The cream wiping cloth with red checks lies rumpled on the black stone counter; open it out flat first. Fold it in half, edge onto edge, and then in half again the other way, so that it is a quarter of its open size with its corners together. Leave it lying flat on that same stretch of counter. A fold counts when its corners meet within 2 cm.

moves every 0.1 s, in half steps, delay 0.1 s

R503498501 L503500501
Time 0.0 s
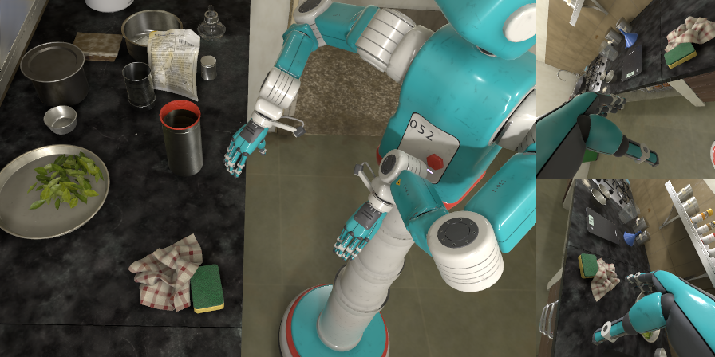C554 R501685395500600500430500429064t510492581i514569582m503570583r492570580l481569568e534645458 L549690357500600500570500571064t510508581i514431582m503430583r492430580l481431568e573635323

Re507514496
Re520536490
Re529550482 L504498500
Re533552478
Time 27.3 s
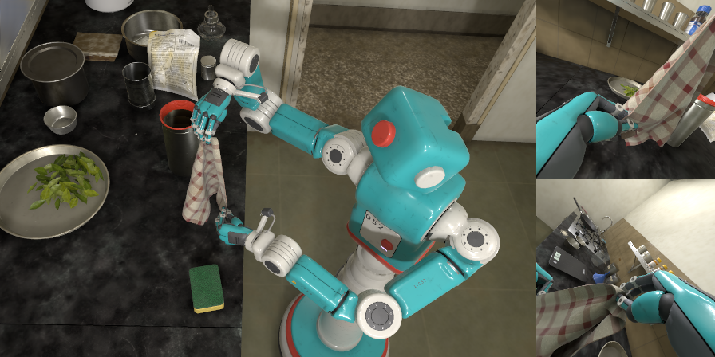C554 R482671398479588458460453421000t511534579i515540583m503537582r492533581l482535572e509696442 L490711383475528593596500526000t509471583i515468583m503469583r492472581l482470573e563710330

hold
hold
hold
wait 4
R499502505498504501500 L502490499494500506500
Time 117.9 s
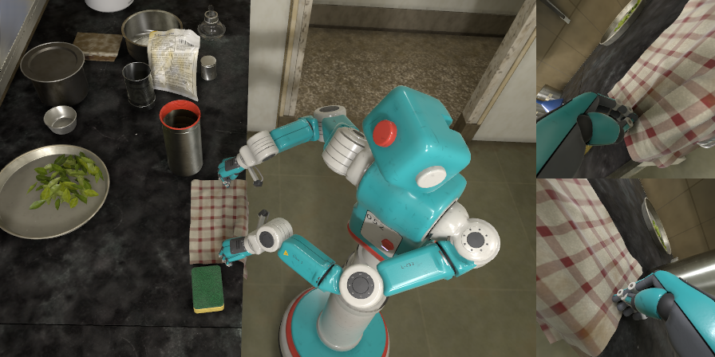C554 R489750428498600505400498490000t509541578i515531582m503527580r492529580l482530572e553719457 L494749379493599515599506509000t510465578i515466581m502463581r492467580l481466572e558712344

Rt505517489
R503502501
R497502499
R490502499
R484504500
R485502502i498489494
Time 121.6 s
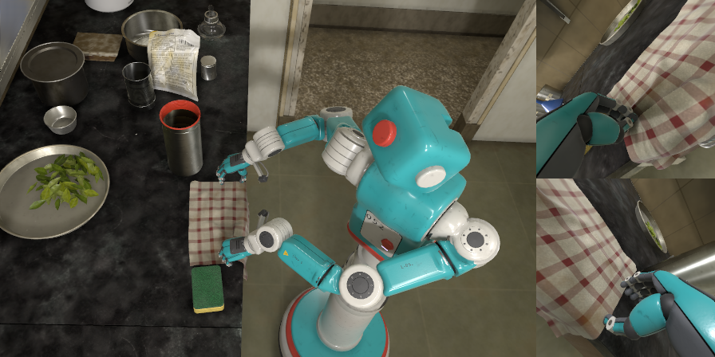C554 R493746427496600500400496495036t509509581i515556583m502553583r492554580l482554572e558720456 L494749379493599515599506509000t510465578i515466581m502463581r492467580l481466572e558712344

R511514496t501501501i499500500m501499500
R506516499t500498500i499498500
R503514501i500499500m500501500
R503508501
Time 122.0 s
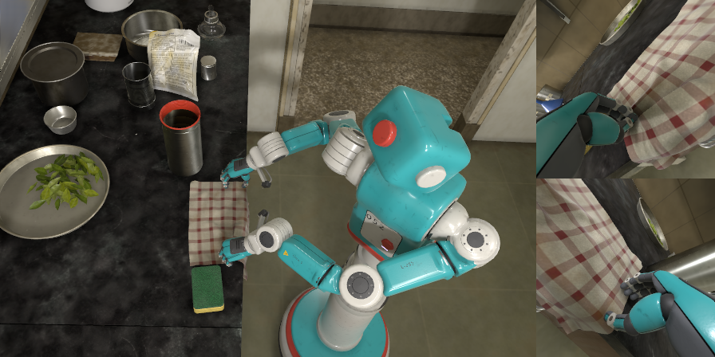C554 R494749427496600500400496496033t510511582i514554583m503552583r492554580l482554572e560721455 L494749379493599515599506509000t510465578i515466581m502463581r492467580l481466572e558712344

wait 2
Rt501497501
hold
Rt501496501
hold
R502504499t500500501i500499500m500499500r500493500l500494500
R500504500t501511498i500494499m500497499
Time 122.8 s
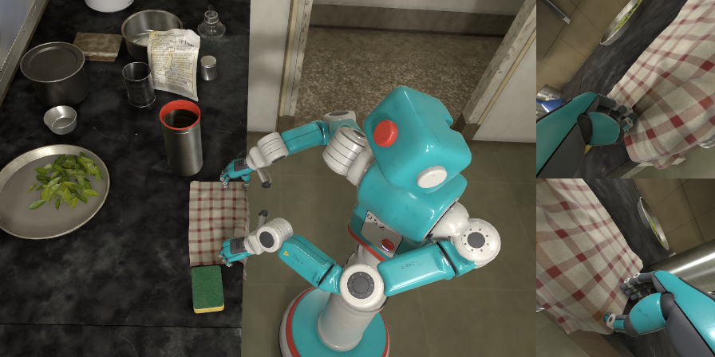C554 R494749426496600500400496496032t510510582i514553583m503553583r492552581l482553572e559721455 L494749379493599515599506509000t510465578i515466581m502463581r492468580l481466572e558712344

R497504499t502521495i500489498m500494499
R496504500t503526491i500487497m500492498r500497500l500497500
R493502500t502521492i500489497m500492498r500496500l500496500
R496500500t501511495i499492498m500493499r500495500l500495500
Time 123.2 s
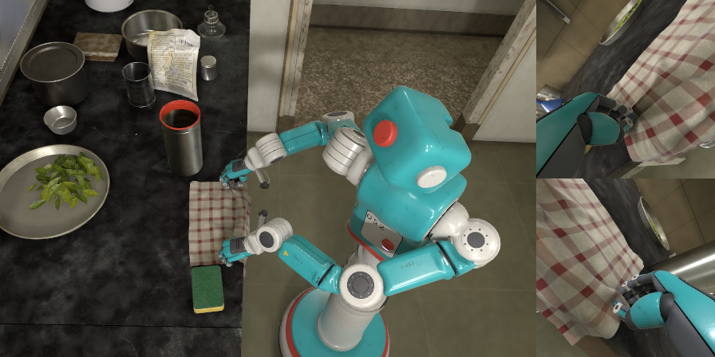C554 R493750426496600500400496496000t512533576i514540581m503544581r492546581l482547572e558722455 L494749379493599515599506509000t510465578i515466581m502463581r492468579l481466572e558712344

R497500499t501506498i499493498m500495499r500495500l500495500
R497502499t501506498i499492498m500496500r500496500l500496500
R496504500t501508497i500491498m500496500r500496500l500496500
R496504500i500491497
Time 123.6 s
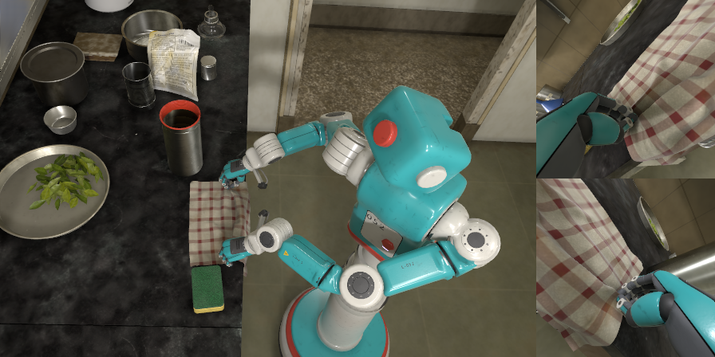C554 R492750426495600500400495496000t511533577i513540581m503540581r492540581l482541572e557722455 L494749379493599515599506509000t510465578i515466581m502463581r492468580l481466572e558712344

R496506500t501509496i500490497m500496499r500497500l500497500
R496506500t501510495m500496499
Ri500490496m500496499
R500504500i500489496m500496499r500499500l500499500
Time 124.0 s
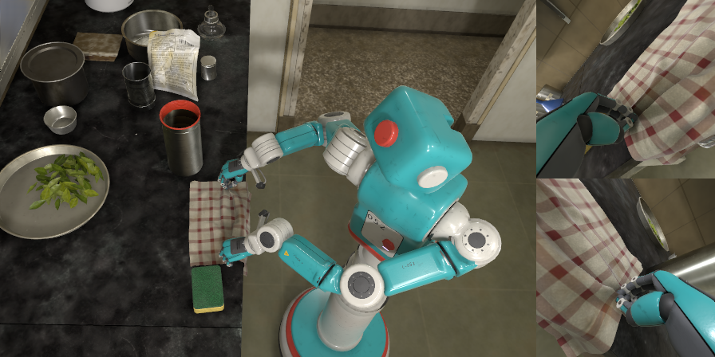C554 R491750426495600500400495496000t511532577i513539582m503539581r492537581l481539572e556722455 L494749379493599515599506509000t510465578i515466581m502463581r492468580l481466572e558712344

Rt501511495m500496499r500499500l500499500
hold
Rt502512494m500495499r500498500l500499500
Ri499489496
Rm500495498l500499500
Ri499488495
Rt502513493i500488495l501499500 L503500501
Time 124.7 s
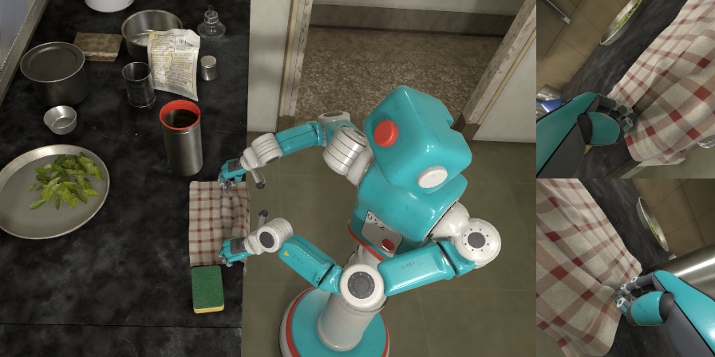C554 R490750426495600500400495496000t510532578i513539582m502538582r492535581l481537572e556722455 L494749379493599515599506509000t510465578i515466581m502463581r492468580l481466572e558712344

R502494503499500494500 L505490501
R504480502499498487500 L508478502502500499500
R504466502500496484500m501495498r500499500l500499500 L510464501502500496500t502493496i498505498m501504499
R507456503500494481500i499487495m501494498 L514456501502500496500t501500500i498502499m501502499e496476486
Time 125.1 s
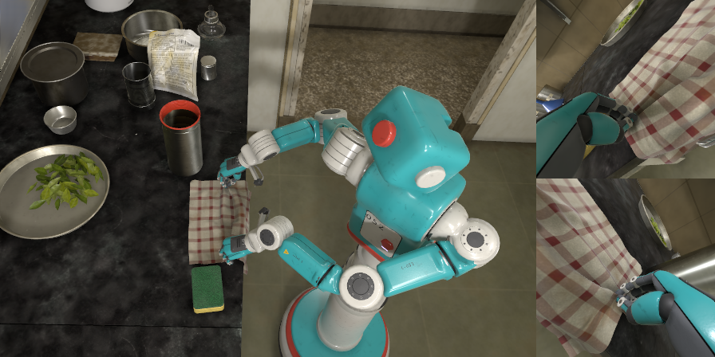C554 R491746427503600499400503495000t511533578i514539582m502538582r492535581l482536572e553720456 L494746379495599516600504509000t510465578i515465581m502462582r492467580l481466572e558711342

R511452503499494479500 L519454500502498496500e493466481
R515450502498494478500t502513493 L524452502504498495500m500502500e494460478
R525446506500494477500i498488495r500499500l500499500 L535446504503496493500e497458476
R535440507501494474500 L546438507505494492500e501454474
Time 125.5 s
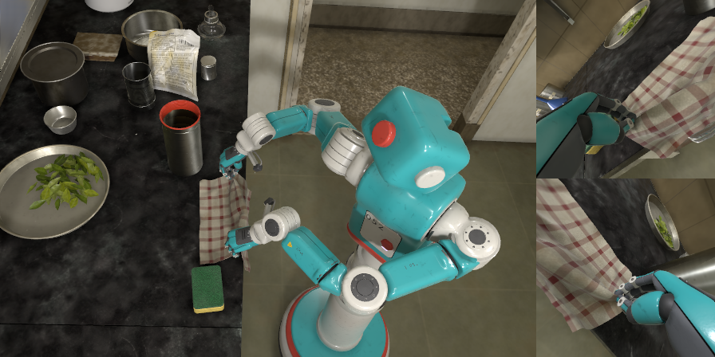C554 R494736428519598499402519490000t511534578i516538582m503538583r492534581l482535572e547714459 L499735379498598518599500511000t510466578i514463582m502463582r492467580l481466572e557703337

R542436507501494471500m500493497 L555436506504494491500e502446473
R542436507502496473500t502513492 L556436508504494491500e503436477
R539444507502496476500i498487494r500499499 L551444507505494492500e504440484
R535454507499494479500 L545454505503496493500e508448486
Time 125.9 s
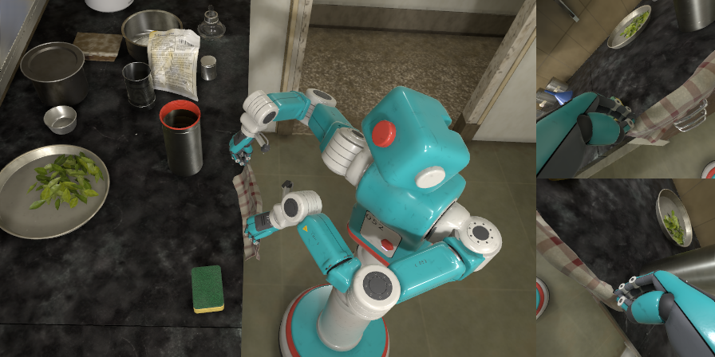C554 R502723429538593501408538487000t511534578i517537582m503538583r492533581l482534572e542709460 L510722381503598521599494515000t510466578i514463582m502463582r492467580l481466572e558691332

R527474507501496486500l500499500 L538474505503496493500e506464491
R521496504500496493500i494492496 L528494504501496495500e502482499
R513504502 L517504501e500496500
Ri495491496
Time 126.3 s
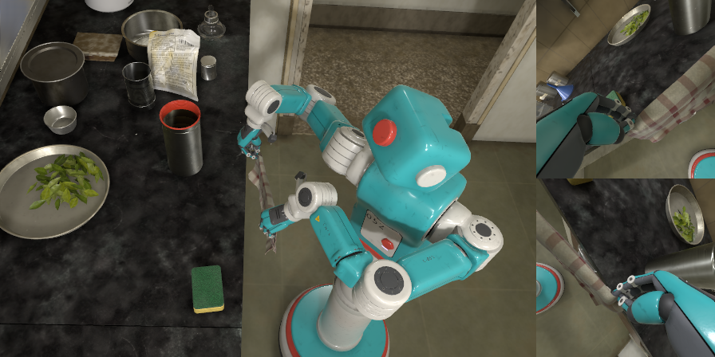C554 R507720430544590502412544484000t509535578i516536582m503539583r492532580l482533572e542708460 L516720382506597522598490517000t511466578i514463582m502463582r492467580l481466572e559686330

R503498501500500500500i497489495 L504500500
hold
hold
hold
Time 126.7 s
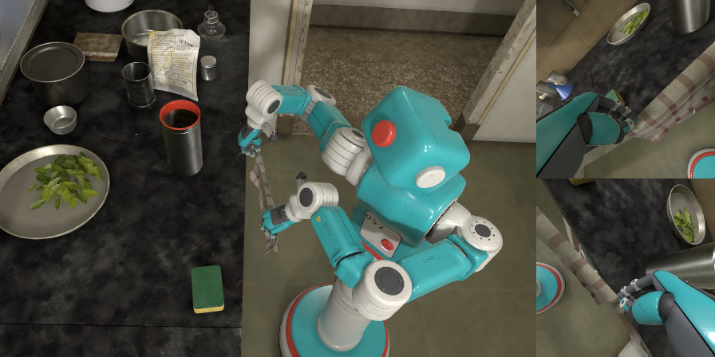C554 R507720430544590502412544484000t507535578i512536582m502539583r492533580l482533572e542708460 L516720382506597522598490517000t511466578i514463582m502463582r492467580l481466572e559686330

hold
hold
hold
hold
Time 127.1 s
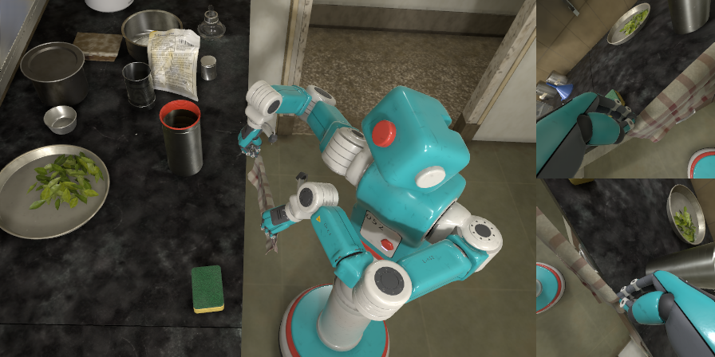C554 R507720430544590502412544484000t507535578i512536582m502539583r492533580l482533572e542708460 L516720382506597522598490517000t511466578i514463582m502463582r492467580l481466572e559686330

hold
hold
hold
hold
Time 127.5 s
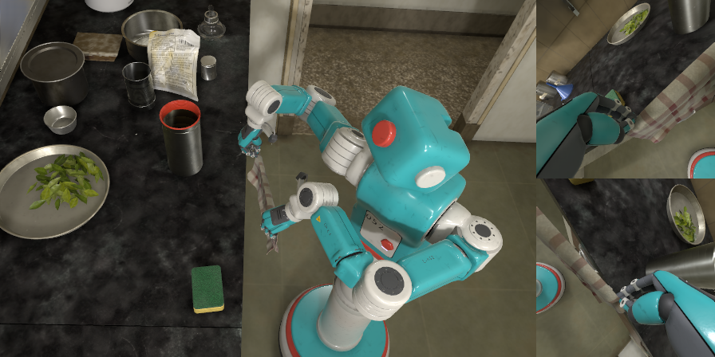C554 R507720430544590502412544484000t507535578i512536582m502539583r492533580l482533572e542708460 L516720382506597522598490517000t511466578i514463582m502463582r492467580l481466572e559686330

hold
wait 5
R511502503500504500500 L505500501500502500500
R519504505497508499500e518498503 L505504501502506499500
R521510504497508499500e524500504 L507512500502508499500
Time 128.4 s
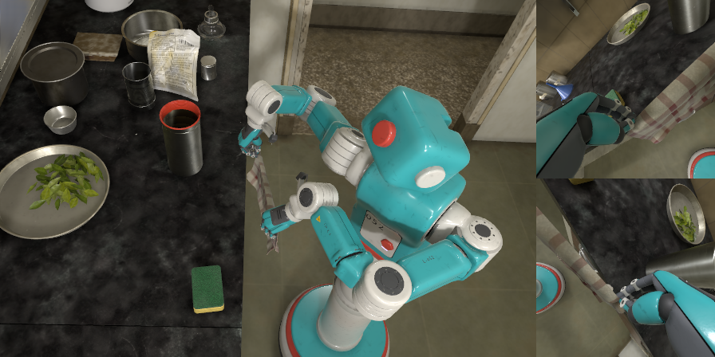C554 R508721430545590501411544486000t507535578i512536582m502539583r492533580l482533572e544709461 L516720382507597522598490516000t511466578i514463582m502463582r492467580l481466572e559686330

R515520502500506500500 L507522500500506500500
R506542499501502502500 L502542499501502497500
R496560498503496505500 L499560498502498496500
R487566494506492506500 L495566496505494497500e501554502
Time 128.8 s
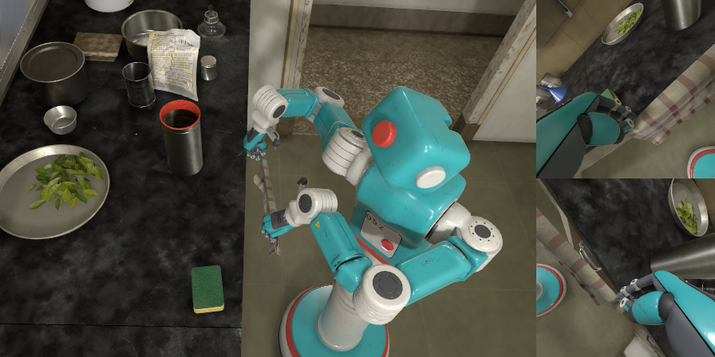C554 R510727430544590500411544488000t507535578i512536582m502539583r492533580l482533572e550711461 L516727382509597523598488513000t511466578i514463582m502463582r492467580l481466572e559691330

R479564492507488508500 L492564495508490498500e505568504
R464548487506480510500 L490550495507484496500e503560512
R453532484506474510500 L490532495504478495500e501538513
R449524482505472509500 L488524496504474495500
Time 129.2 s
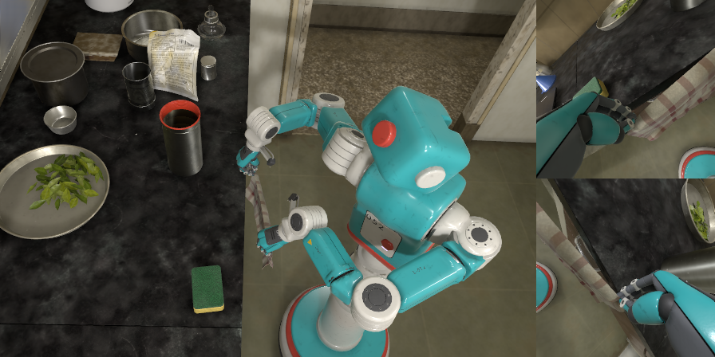C554 R503739428538592509410539480000t507535578i512536582m502539583r492533580l482533572e546712460 L514739381510596528596484522000t511466578i514463582m502463582r492467580l481466572e560703331

R448522480505472509500 L487522494505474497500
R450520479506472510500 L490520495505474497500e496506512
R452518478506472510500 L491520494504474495500e494502513
R456512478505470509500m501491496 L494514494505472497500
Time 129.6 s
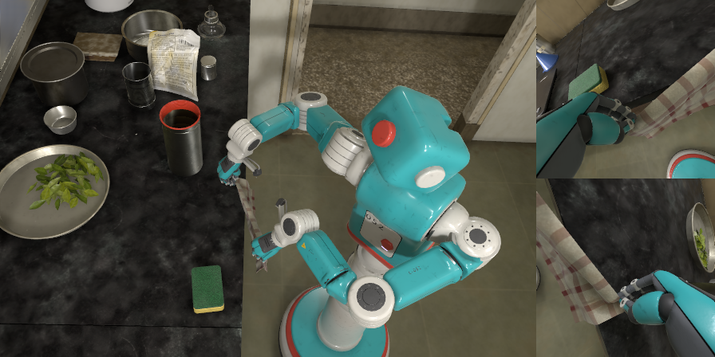C554 R491745425530593520414535463000t507535578i512537582m502539584r492533580l482533572e536710458 L511744380507594533590480539000t511466578i514463582m502463582r492467580l481466572e559705334

R460506473505470509500 L499508498508472498500
R464504471505470509500 L502504499508472498500
R465504470505468509500t506513493 L501502497507472496500
R466502471505468509500 L501502497507472496500
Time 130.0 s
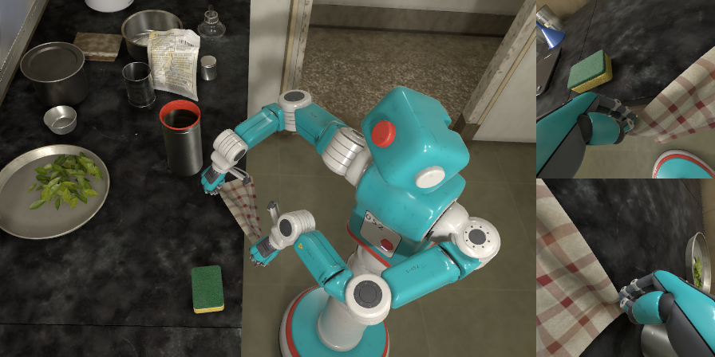C554 R482747419519594530422532446000t507535578i512537582m502539584r492533580l482533572e527707455 L510746379502592539579475555000t510466578i514463582m502463582r492467580l481466572e559707335

R465502470505470509500 L502504499506472499500
R469502468504470507500i501487494r500499500 L503502498506472499500
R471500464504468507500l500499500 L503502498508470498500
R474500462504468507500m501490495 L504500500508470498500
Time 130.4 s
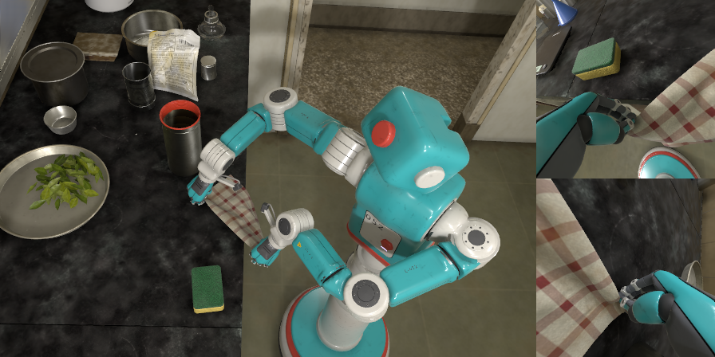C554 R474748413506593536435531431000t507535578i513537582m502540584r492532580l482533572e518701450 L509747379495590543566470569000t510466578i514463582m502463582r492467580l481466572e559709337

R478500460504470507500 L506500499505470497500
R478498460503470505500 L506500499505470497500
R478498460503470505500 L506500499506472499500
R482498459503470505500 L506500499506472499500e496500509
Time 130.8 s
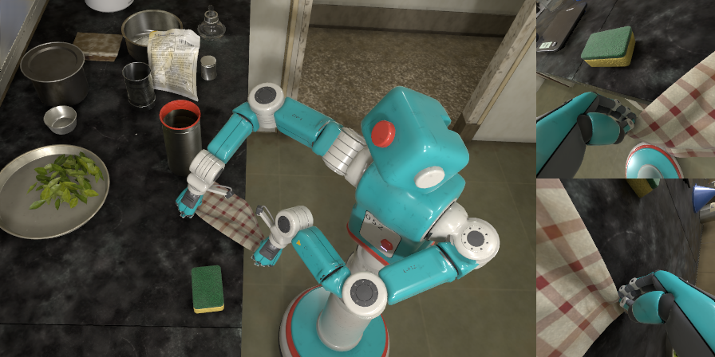C554 R467748404494592539451531419000t507535578i514536582m502540584r492532580l482532572e509691443 L509747379487588545548465581000t510466578i514463582m502463582r492467580l481466572e559711339

R489498458501470506500 L506498499503472498500
R493498457501472506500 L507498500503474498500
R494498459500472504500 L507500500504474500500
R494500459500472504500 L506500499503474501500
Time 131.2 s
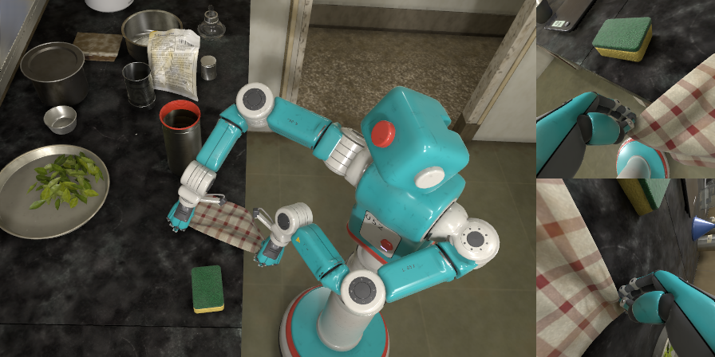C554 R463748395482591538468531410000t507536578i514536582m502540584r492532580l482532572e504685433 L510747379480587545531462587000t510466578i514463582m502463583r492467580l481466572e559711340

R497500460500474504500 L504500500502476499500
R501500462501476502500 L505500501502478499500
R503498466501478502500 L507500500502480499500
R505498466499480503500 L507500500502482499500
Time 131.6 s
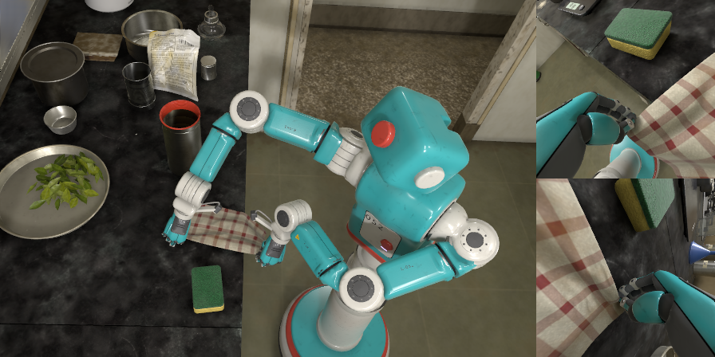C554 R462748386473590534485531406000t507536578i514536582m502540584r492532580l482532572e501683426 L510747379472586542515460591000t510466578i514463582m502463583r492467580l481466572e559712342

R505500466499480503500e492498467 L506500499501482497500
R504500472499482503500e492498467 L506500499501482497500
R504498476500484500500 L506500499502484499500
R505498485500490500500
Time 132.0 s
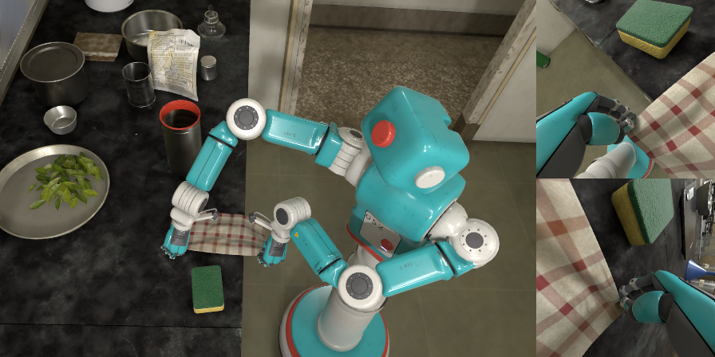C554 R461748380467590530498531405000t507536578i514536582m502540584r492532580l482532572e500683421 L511748378468586539502459591000t510466578i514463582m502463583r492467580l481466572e558713344

hold
hold
hold
hold
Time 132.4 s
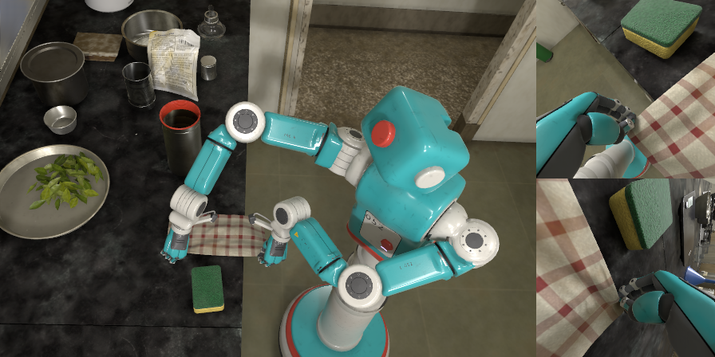C554 R461748378466590529501530405000t507536578i514536582m502540584r492531580l482532572e500683420 L511748378467586539500459591000t510466578i514463582m502463583r492467580l481466572e558713344

hold
R507498503
L503498501500498500500
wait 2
L504498500
hold
R505496497t504506497i499492497m501493496r499502501l500503500 L505498497t500502501i500503499m501500499r500498500l500498500
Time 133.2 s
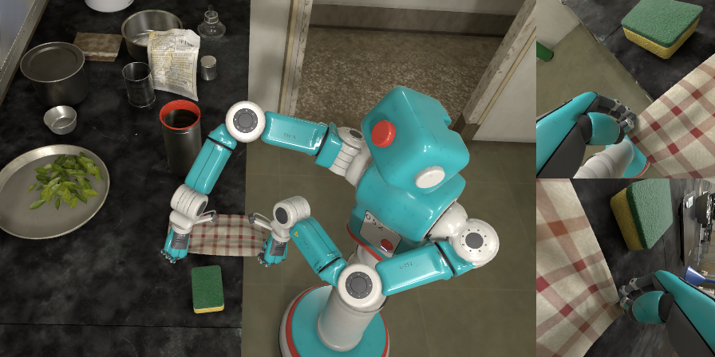C554 R462749379466590529501531405000t507536578i514536582m502540584r492531580l482532572e500683421 L511748378467586538499459591000t510466578i514463582m502463583r492467580l481466572e558713344

R505494492t503494502i500501499m501498498r499507501l499508501 L503498493t500510503i500497500m500496500r500492501l500494500
R505496492t503482504i500509500m501505498r500513501l500513500 L504496491t499517503i500492500m500492500r500488500l500489500
R505496492i500507501m501502499r500509500l500509500 L504496491t500516503i500493500r500492500l500492500
R505496492t503476503i500514500m501509499r501509499l501510499 L504496491t500514501i500491500m500492500r500491500l500490500
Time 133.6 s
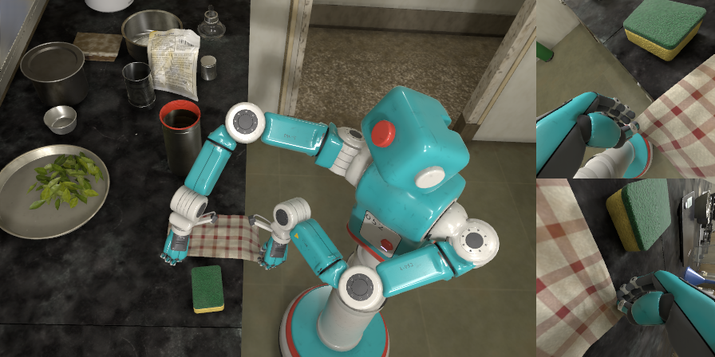C554 R462748377466590529501531405009t510523581i514542582m503542582r492542581l481543572e500682419 L511747377467586538499459591013t510480581i514457582m502457582r492457580l481457572e559713343

R505492492t501490501i500506500m500505500r500506499l500506500 L503492493t500507500r500494500
R505474497t500493500i500507500m500507500r500508500l500507500 L504476491t500506500i500494500m500494500r500493500l501493500
R507454500500498500500t500497500i500504500m500505500r500507500l500506500 L504460491498502501500t500505500i500495500m500495500r500494500l501494500e492470486
R510456505500492500500t499496500i500504500m500505500r500505500l500505500 L500460493497510502500m500496500e488460484
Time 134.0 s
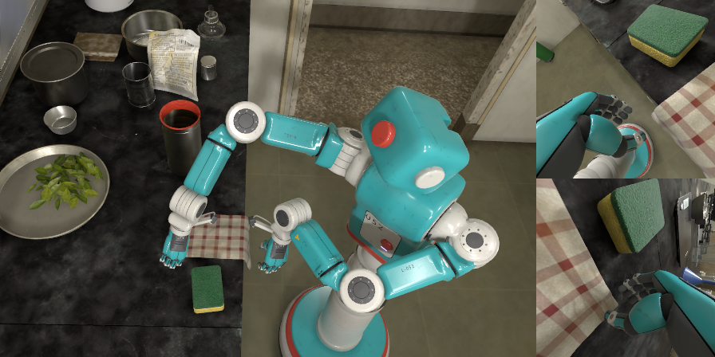C554 R462743376466590528501531405029t510512582i514550583m503550583r492550580l481552572e500680420 L511743375467586538500459591029t510488582i514450582m502450582r492449580l482448572e558710341

R513468511501484497500r500503500e505492516 L500472496494518501500t500503500e490462487
R518480517500476493500t500499500 L499484498489526502500e495472491
R522488522500470493500 L496490500488532503500
R523492523500466493500 L497494502488536503500
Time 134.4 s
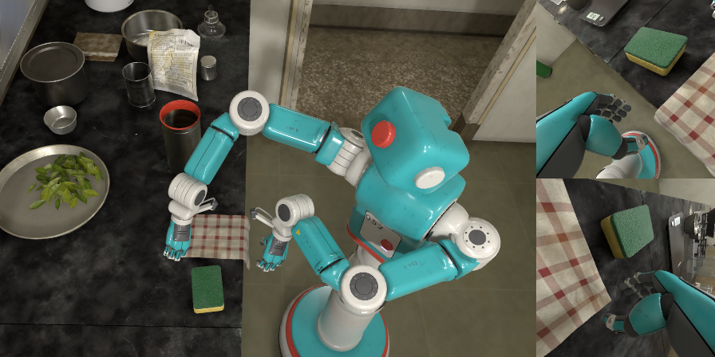C554 R464739379465591523518530406034t510509582i514553582m503553582r492553580l481555572e502680426 L510739374473589538517466592033t510491582i514448582m502447582r492447580l482446572e557704339

R522492522500466493500 L497496502488536503500
R522492522500468493500 L497496502488536503500
R522492522502468492500 L496494500488536503500
R522490522501466490500 L496494500488536503500
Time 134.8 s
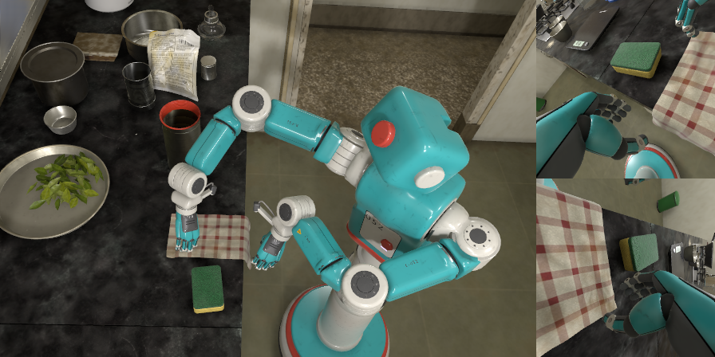C554 R468738383466593515542529414034t510509582i514553582m503553582r492553580l481555572e503682431 L509738375481592536542475587034t510491582i514448582m502447582r492447580l482446572e557702338

R521492523499466491500 L497494502488536503500
R522492524500468493500 L497494502488536503500
R523492523500468493500 L497496502488536503500
R522496522502466492500 L495498503487534506500
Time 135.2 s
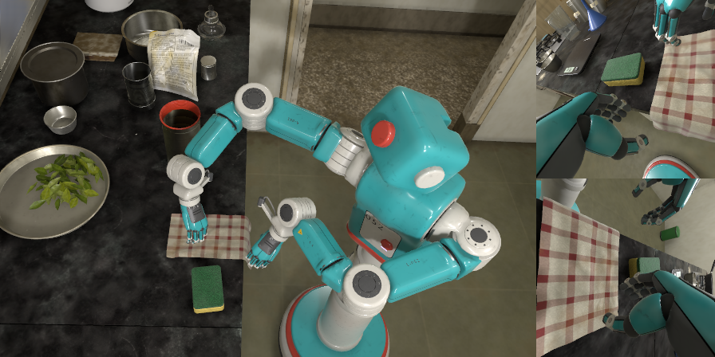C554 R472736388470595506563525427034t510509582i514553582m503553582r492553580l481555572e504684434 L507738375488594531564483575034t510491582i514448582m502447582r492447580l482446572e557700336

R521498520504466491500 L494498501488534507500e502508496
R521500520504468491500 L492498502489536509500e505520497
R521502523504468491500 L490500503490536511500e505518497
R522504522505466490500 L490502503488534512500
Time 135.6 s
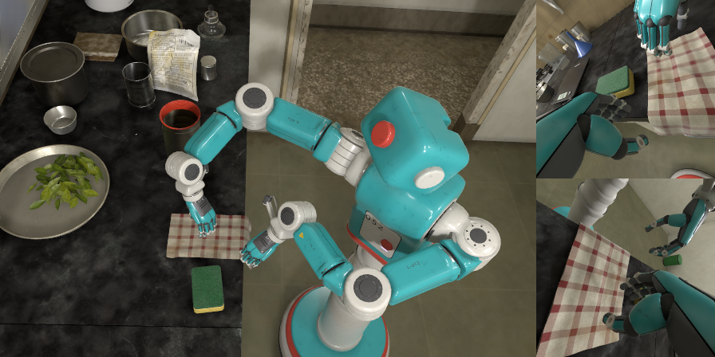C554 R476737392475597502581522445034t510509582i514553582m503553582r492553580l481555572e504685434 L505738376490596526582494557034t510491582i514448582m502447582r492447580l482446572e558702335

R522506522505466490500 L490502503488534512500e504510495
R521504520505466490500 L490500503490534511500e505514497
R521504520505466490500 L490500503490534511500
R521504520505466490500 L489500502489534513500
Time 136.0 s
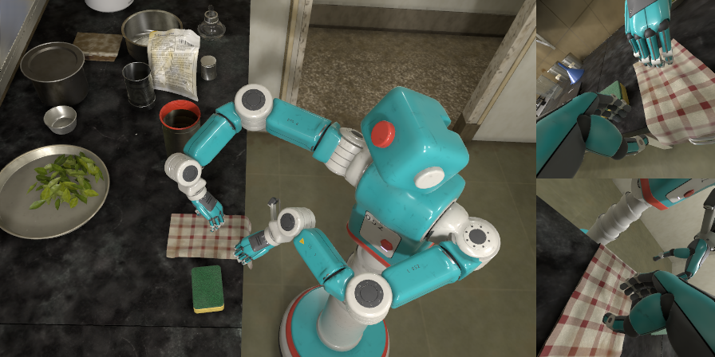C554 R480738396483598500593516468034t510509582i514553582m503553582r492553580l481555572e504685433 L502738376488597521594505534034t510491582i514448582m502447582r492447580l482446572e559704334

R520504521505468490500 L490502503488534512500e505514497
R520504521505468490500e494494487 L490502503490534511500e504514500
R521504520504468491500 L490500503490532511500
R518502515503474493500 L494500501492526510500
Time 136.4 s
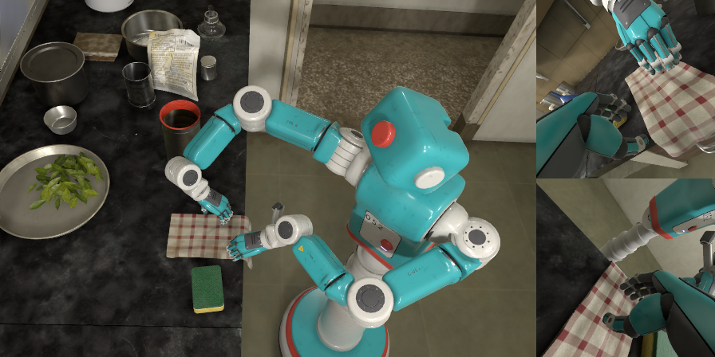C554 R484739400490600500599510492034t510509582i514553582m503553582r492553580l481555572e504684432 L499739377484597517598515510034t510491582i514448582m502447582r492447580l482446572e560706333

R513500511501482495500 L497500502494518506500
R509500506 L500498500498510504500
R505498504502498499500 L503498501
hold
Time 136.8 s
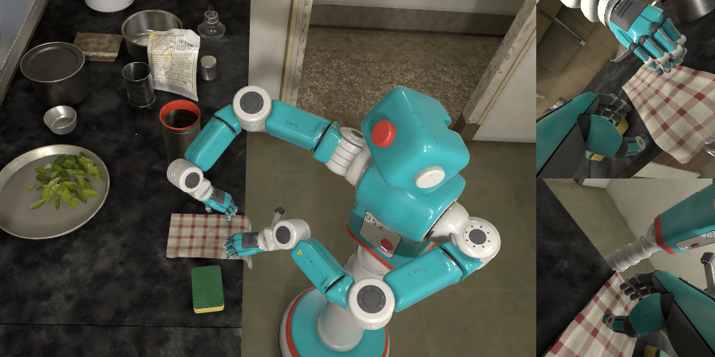C554 R485740401493600500600507501034t510509582i514553582m503553582r492553580l481555572e503684432 L498739377482597516598518500034t510491582i514448582m502447582r492447580l482446572e560705332

R504498500
R506502499t500499500i500501500m500501500r500501500l500501500
R510514497500500493500
R513528494501500486500
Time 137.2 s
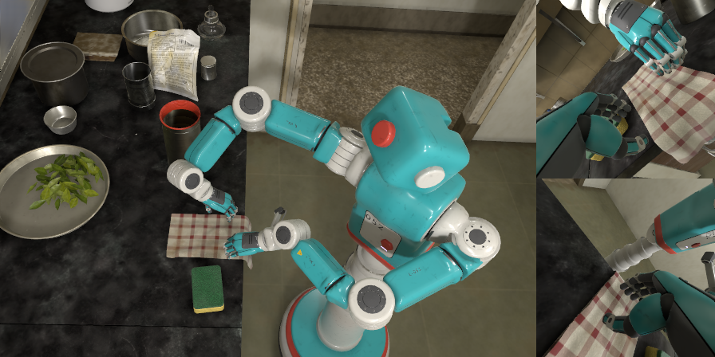C554 R486741401495600500600505501035t510509582i514553582m503554582r492554580l481555572e503685431 L498739377482597516598518501034t510491582i514448582m502447582r492447580l482446572e560705332

R513532494501500486500e488500461
R510528497498500489500
R506522499
R505520501
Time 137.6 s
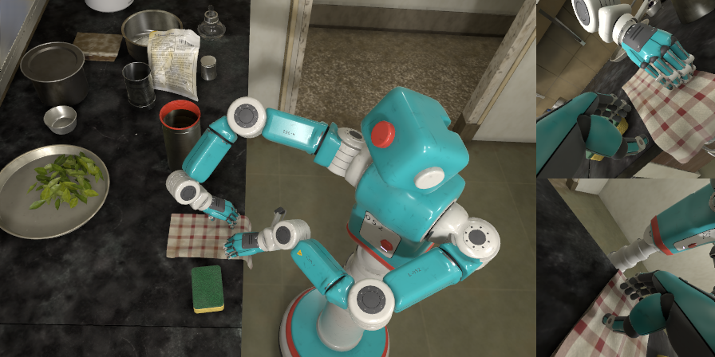C554 R487748400503600500600497501035t510508582i514553582m503554582r492554580l481556572e501686425 L498739377482597516598518501034t510491582i514448582m502447582r492447580l482446572e560705332

R505510501
R505502501
R511500498
R519500496
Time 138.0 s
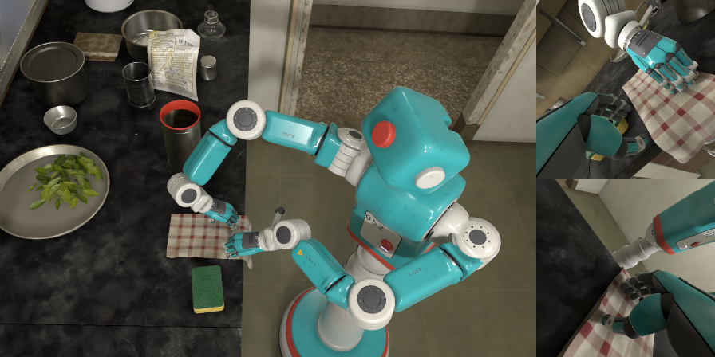C554 R488749400503600500600497501037t510507582i514553582m503554582r492554580l481556572e501686425 L498739377482597516598518501034t510491582i514448582m502447582r492447580l482446572e560705332

R522500494
R525500494
R525500494502500499500
R520500495
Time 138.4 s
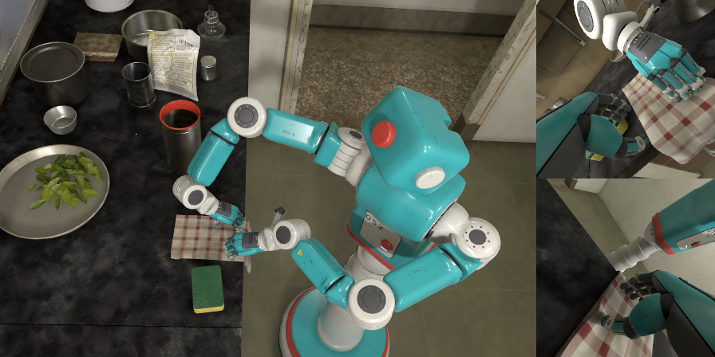C554 R492749398503600500600497501037t510506582i514553582m503554582r492554580l481556572e501685427 L498739377482597516598518501034t510491582i514448582m502447582r492447580l482446572e560705332

R515500498t499503500
hold
hold
Rt500504501
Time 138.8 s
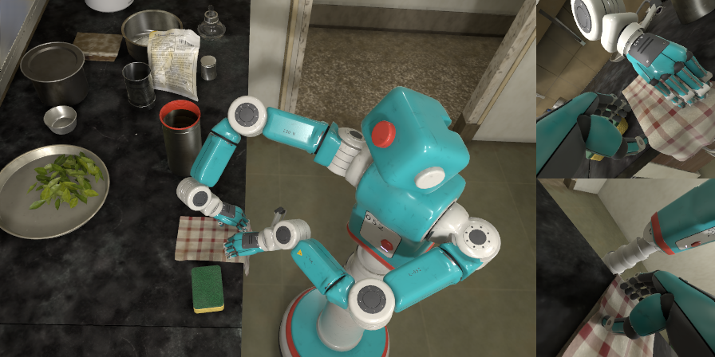C554 R493749398503600500600497500037t510507582i514553582m503554582r492554580l481556572e501685427 L498739377482597516598518501034t510491582i514448582m502447582r492447580l482446572e560705332

hold
hold
Rt500504500
Rt500506499i500497500m500499500r500494500l501494500
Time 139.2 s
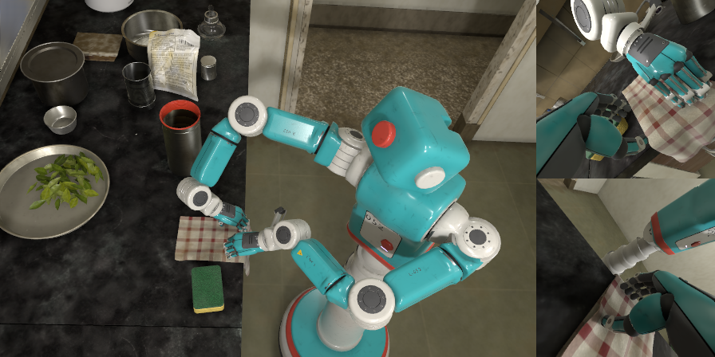C554 R493749398503600500600497500037t510507583i514553582m503554582r492554580l481556572e501685427 L498739377482597516598518501034t510491582i514448582m502447582r492447580l482446572e560705332

Rt501515498i500492500m500496500
Rt502524494i499487498m500493499r500494500l500494500
Rt502518496m500493499r500495500l500495500
Rt501507498i500493499m500493499r500493500l500493500
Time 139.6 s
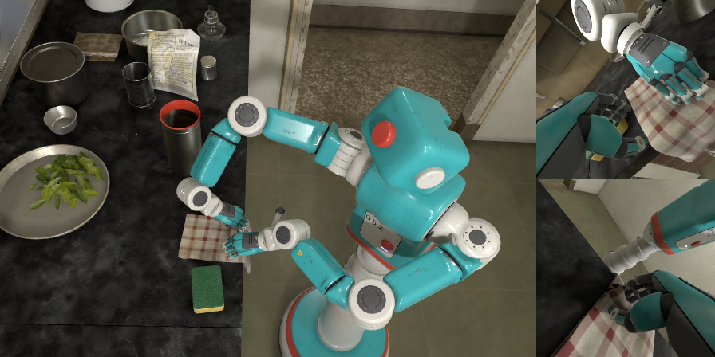C554 R493749398503600500600497500009t511526579i513542581m503548582r492547580l482548572e501686427 L498739377482597516598518501034t510491582i514448582m502447582r492447580l482446572e560705332

Rt500497501i500498500m500496500r500493500l500493500
Rt499494503i500500501r500494500l500494500
Rt499494502m500499501
Rm500499501r500497500l500498500
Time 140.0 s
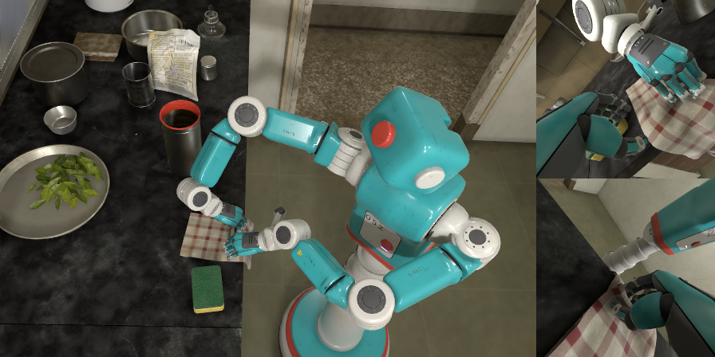C554 R493749398503600500600497501010t511523581i513541582m503544582r492540580l482541572e501685427 L498739377482597516598518501034t510491582i514448582m502447582r492447580l482446572e560705332

Rm500498501l500498500
Rt500498501r500498500
Rt500498501m500499500
Rl500499500
Rr500499500
L498504501500500496500
L491514505498500489500
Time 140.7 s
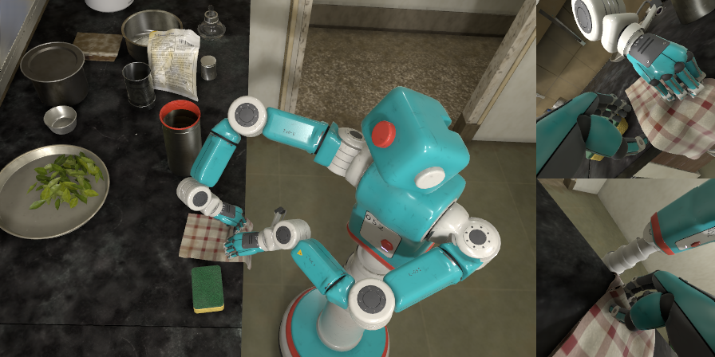C554 R493749398503600500600497501011t510521581i513541582m503542582r492537580l482538572e501685427 L498739377483597516598517501034t510491582i514448582m502447582r492447580l482446572e560705333

Rt500498501 L485524507499500487500e489512532
L483532506500500484500e490518541
L487532506501500486500
Rl500499500 L495528503
